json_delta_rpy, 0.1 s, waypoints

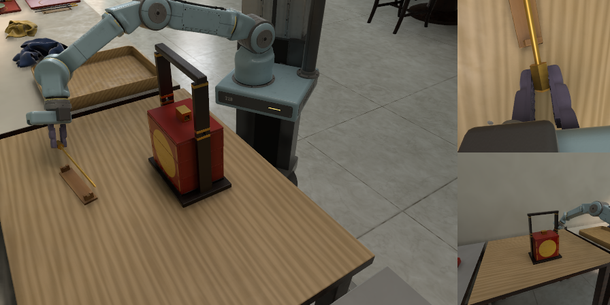R 745 -300 68, 48 30 -82, 85 -39 36, 15. Base. Camera 1318 463 676, -72 -33 -61, -41 91 0

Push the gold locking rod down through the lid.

{"arm": {"position": {"x": -21.7, "y": -2.2, "z": 9.8}, "rotation": {"roll": 0.6, "pitch": -1.1, "yaw": 0.4}, "grip": 0.00}, "base": {"forward": -0.3, "left": -0.2, "turn_left": 0.0}}
